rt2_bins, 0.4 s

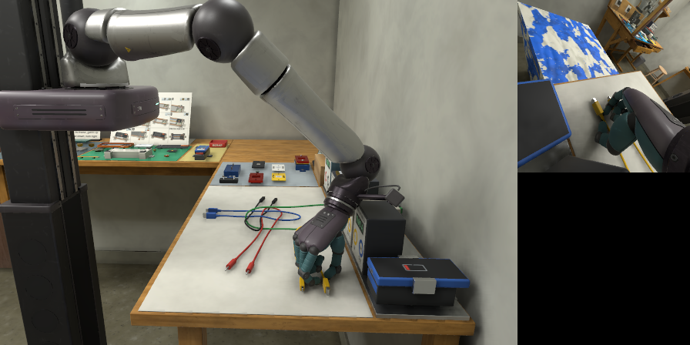R 536 -210 -2, 3 -4 -100, -81 -59 0, 5, tips 17 32 106, 18 62 108, 7 44 75, -10 40 66, -22 39 59. Base. Camera 439 -809 377, -3 96 -27, 100 3 0

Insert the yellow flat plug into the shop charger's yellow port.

0 128 128 128 128 128 128 253 128 132 127 128 124 128 128 128 128 128 128 128 128 128 128 128 128 128
